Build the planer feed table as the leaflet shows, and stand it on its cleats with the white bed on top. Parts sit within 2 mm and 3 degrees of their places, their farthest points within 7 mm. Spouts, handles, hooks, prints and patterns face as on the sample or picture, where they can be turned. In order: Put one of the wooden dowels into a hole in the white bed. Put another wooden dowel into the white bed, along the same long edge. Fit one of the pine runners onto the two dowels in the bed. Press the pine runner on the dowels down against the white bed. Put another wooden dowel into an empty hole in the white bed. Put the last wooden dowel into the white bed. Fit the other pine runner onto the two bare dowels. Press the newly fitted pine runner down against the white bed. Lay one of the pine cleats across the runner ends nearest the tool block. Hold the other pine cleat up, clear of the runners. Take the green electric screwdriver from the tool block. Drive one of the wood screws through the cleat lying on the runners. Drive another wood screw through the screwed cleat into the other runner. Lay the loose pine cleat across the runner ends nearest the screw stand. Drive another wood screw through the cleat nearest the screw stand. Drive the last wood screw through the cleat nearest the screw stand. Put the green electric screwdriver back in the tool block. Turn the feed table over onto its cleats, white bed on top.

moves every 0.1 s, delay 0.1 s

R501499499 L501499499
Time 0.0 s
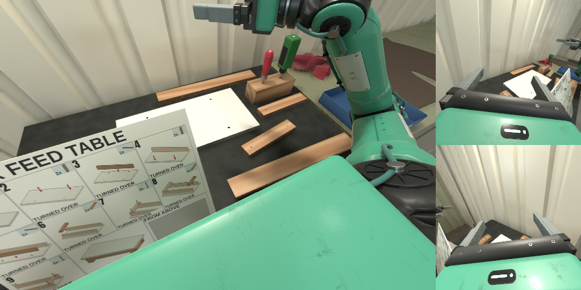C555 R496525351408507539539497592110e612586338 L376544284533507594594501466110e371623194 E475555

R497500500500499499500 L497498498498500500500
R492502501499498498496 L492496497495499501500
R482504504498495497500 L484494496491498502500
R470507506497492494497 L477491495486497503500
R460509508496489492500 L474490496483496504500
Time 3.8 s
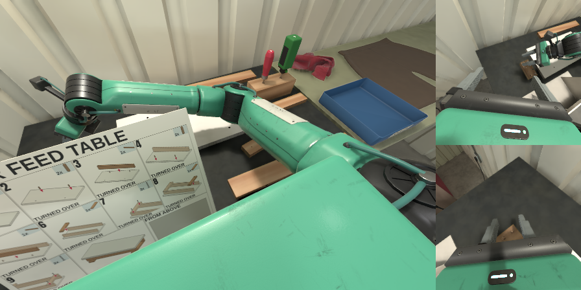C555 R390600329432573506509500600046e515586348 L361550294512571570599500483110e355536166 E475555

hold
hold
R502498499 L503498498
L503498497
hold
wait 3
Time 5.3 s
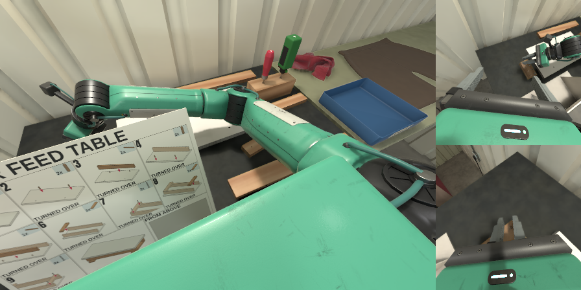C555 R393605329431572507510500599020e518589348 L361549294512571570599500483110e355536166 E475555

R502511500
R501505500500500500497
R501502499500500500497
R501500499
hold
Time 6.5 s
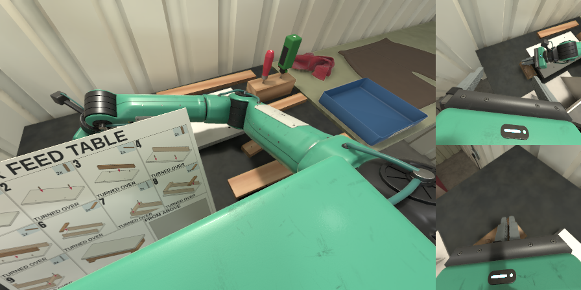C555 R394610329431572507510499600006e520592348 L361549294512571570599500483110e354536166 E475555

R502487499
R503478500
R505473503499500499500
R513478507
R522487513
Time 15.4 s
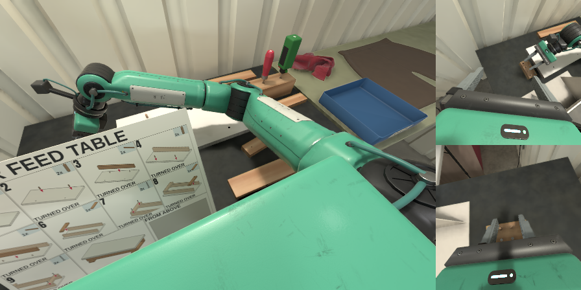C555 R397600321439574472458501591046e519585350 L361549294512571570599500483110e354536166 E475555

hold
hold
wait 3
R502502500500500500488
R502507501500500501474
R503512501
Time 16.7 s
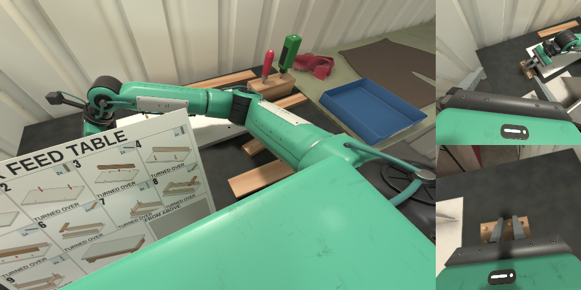C555 R397609322438573472459500591020e522590349 L361549294512571570599500483110e354536166 E475555

hold
R502500499
R502500499500500500480
hold
R501500500
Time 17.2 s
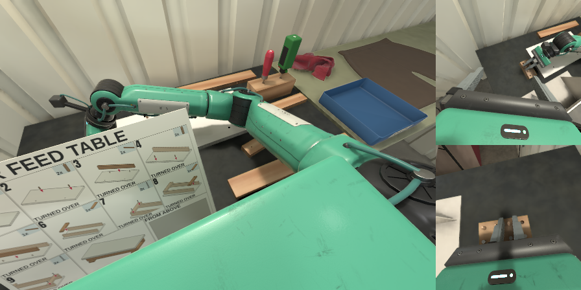C555 R397611322438573472459500591009e522591349 L361549294512571570599500483110e354536166 E475555

hold
hold
hold
hold
hold
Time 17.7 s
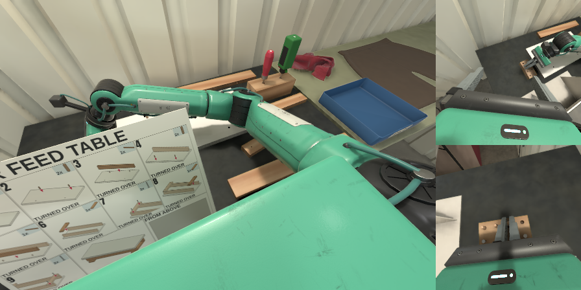C555 R397611322438573472459501591006e522591349 L361549294512571570599500483110e354536166 E475555

hold
R501494500
R501487500
R503477500
R506472502500501500500
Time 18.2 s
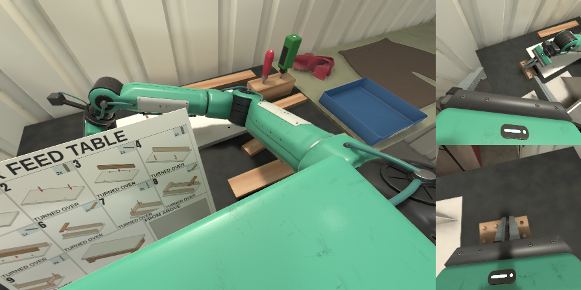C555 R397608322438573472459500591006e522590349 L361550294512571570599499483110e354536166 E475555

R514477508500504500500
R524486514500507500500
R535495520500509501500
R542499524500512500500
R545501526500513500500
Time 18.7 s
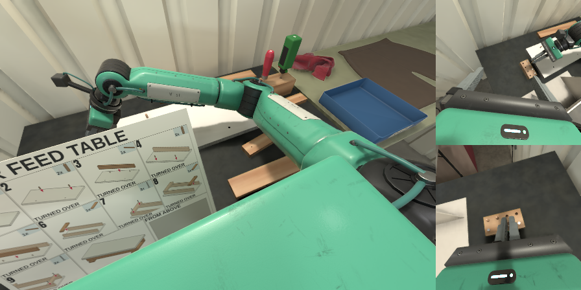C555 R407599328436573478468500595006e531586354 L361550294512571570599499483110e355536166 E475555

R545501526500513500500
R545501526500513500500
R545502526500513500500
R546502527500513500500
R546501527500513499500
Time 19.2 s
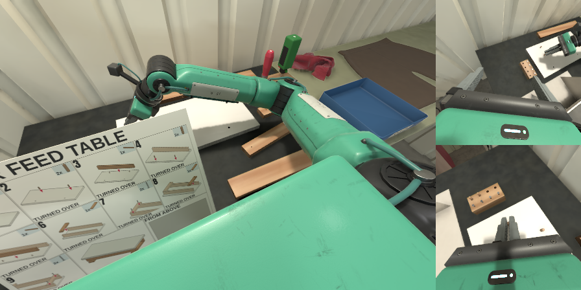C555 R431600342432573495492500600006e557588356 L361549294512571570599500483110e354537166 E475555

R546501526500513499500
R546502527500513500500
R546501527500513500500
R546501526500513500500
R546501527501513500500
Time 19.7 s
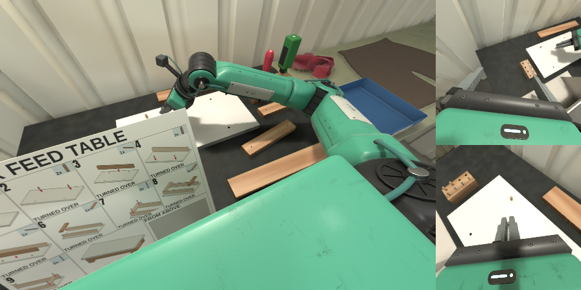C555 R455601358433573511517500598006e582587353 L361549294512571570599500483110e354537166 E475555

R547502526500513500500
R547502527500513500500
R547502527500513500500e538489483
R547501527500513500500e536486483
R545501525500513499500
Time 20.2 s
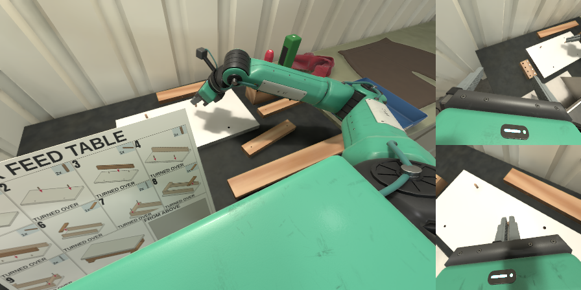C555 R480603373438573528541500591006e605583344 L361549294512571570599500483110e354537166 E475555

R540501522500511499500
R532501517501509500500
R521501511501506500500
R511500505500503500500
R504499502
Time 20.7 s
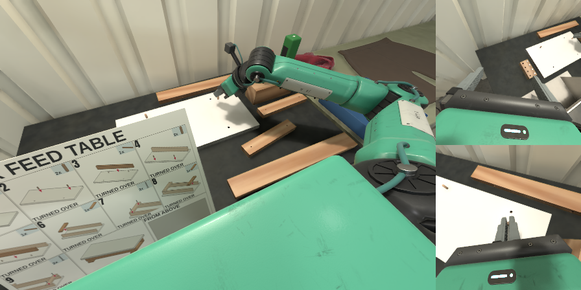C555 R499604384444573539557500582006e618578337 L361549294512571570599500483110e354536166 E475555

hold
hold
hold
R501499499
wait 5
R500500499
hold
hold
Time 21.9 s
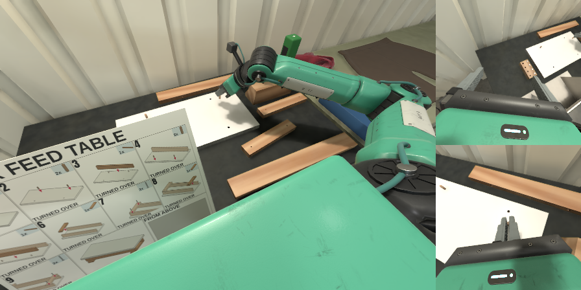C555 R500604384445573539558500582006e619578336 L361549294512571570599500483110e354536166 E475555

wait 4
R495500503
R490501507
R484502512
R481503514501500501500
R484505511
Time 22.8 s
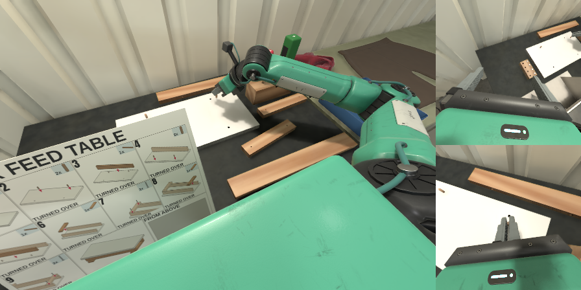C555 R495604387444573539558500582006e614580339 L361549294512571570599500483110e354536166 E475555

R490508507
R496508503
R500507500
hold
R501500499
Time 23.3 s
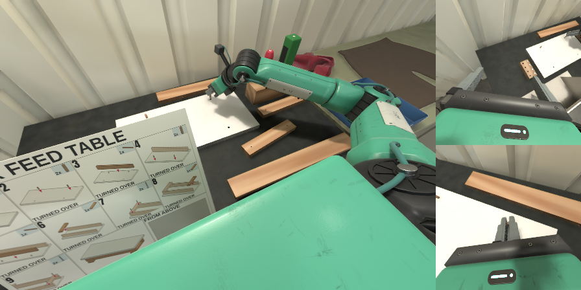C555 R490608391444573540558500582006e609583342 L361549294512571570599500483110e354537166 E475555

hold
hold
R501502500
R501505500
R500506499
R500506499
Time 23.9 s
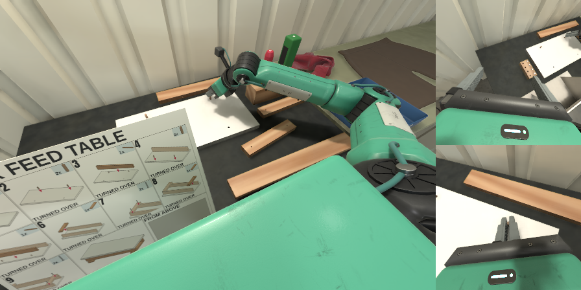C555 R490610391444573540558500582006e609584341 L361549294512571570599500483110e354537166 E475555

R501505499
hold
hold
hold
hold
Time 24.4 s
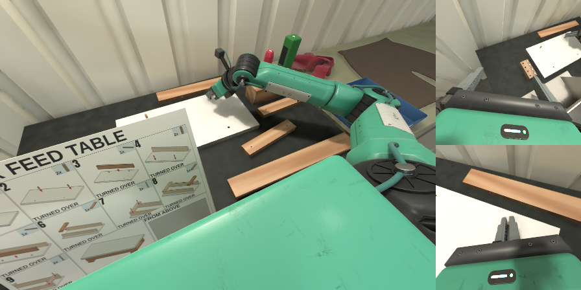C555 R490611391444572540558500582006e609584341 L361549294512571570599500483110e354537166 E475555

R500504499
R500505499
R500507499
R500509499
R500510499
R500511499
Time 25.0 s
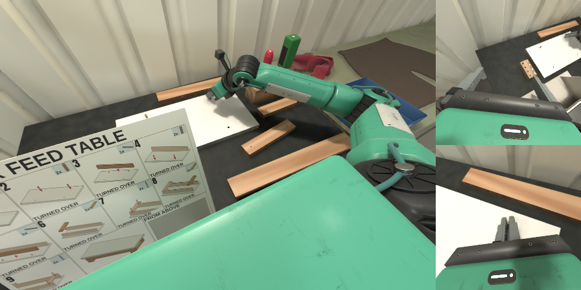C555 R490612392443572540558500582006e609585341 L361549294512571570599500483110e354536166 E475555

R500513499e499501500
R500514499
R500515499
R501500500500500500500
R500499500499500499500
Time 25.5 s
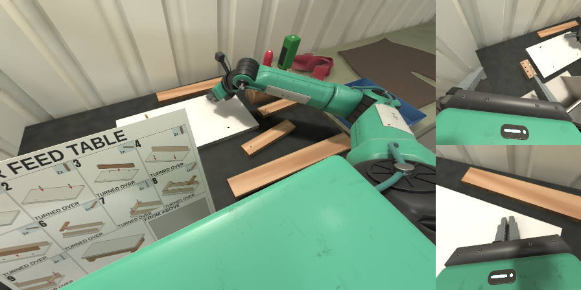C554 R490613392443571541558500582006e610585341 L361550294512571570599500483110e354537167 E475555

hold
hold
hold
hold
R501499498500500500516
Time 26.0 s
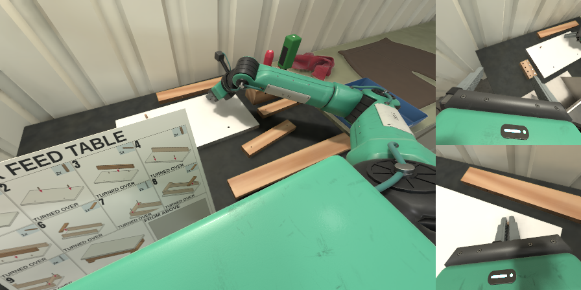C555 R490613391444572540558500582006e609585341 L361549294512571570599500483110e354537166 E475555

hold
hold
hold
hold
R501494500
R501488499
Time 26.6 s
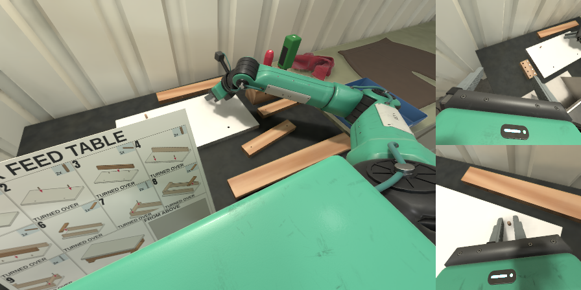C555 R490613391444572540558500582022e610585341 L361549294512571570599500483110e354537166 E475555

R501481499
R500477499499500500500
R500480500
R500487500
R501494500
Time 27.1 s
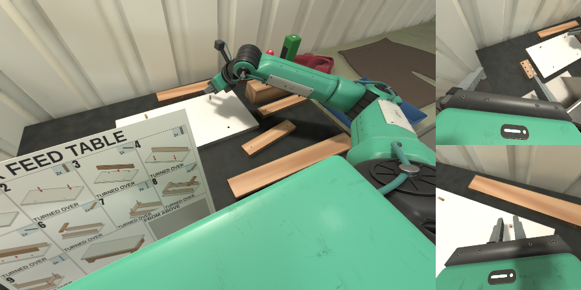C555 R490604391444572540558500582022e609582342 L361550294512571570599500483110e354537166 E475555

hold
hold
R501498499 L501498499
R501494499e499494501 L501494499e500493501
R501488499e499487501 L501488498e500487500
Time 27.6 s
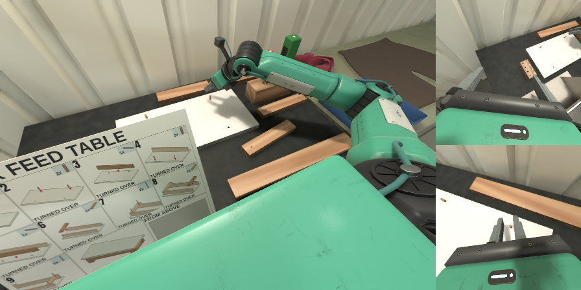C555 R490602391444573540558500582022e609581343 L361549294512571570599500483110e354537166 E475555

R501482499e499482501 L501482498e500481500
R501477499e498480501 L501476498e501475501
R501475500e498480501 L501475499e501473501
R501476500e498480501 L501476499e501474501
R501479500e498480501 L501479499e500477501
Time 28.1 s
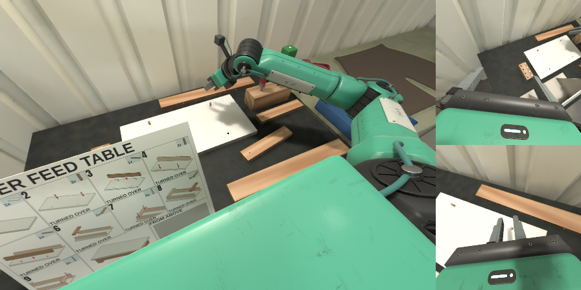C555 R490601391444572540558500582022e609582343 L361548294512571570599500483110e354536166 E475555

R501479499e499480501 L501479499e500478500
R501481499e499482501 L501481499e500479500
R501482499e498483501 L501482498e500480500
R501481499e498482501 L501481498e500480500
R501481499e498482501 L501481499e500480501
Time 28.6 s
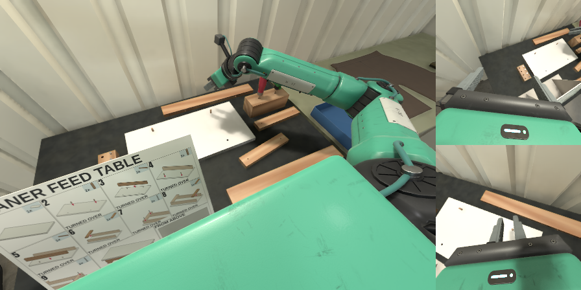C555 R490601391444573540558500582022e609581343 L361548294512571570599500483110e354536166 E475555

R501482499e498483501 L501482499e500481501
R501483500e498484501 L501483499e500482501
R501484500e498484501 L501483499e500482501
R501484499e498484500 L501484498e500482500
R501480499e498482500 L501481498e500479500
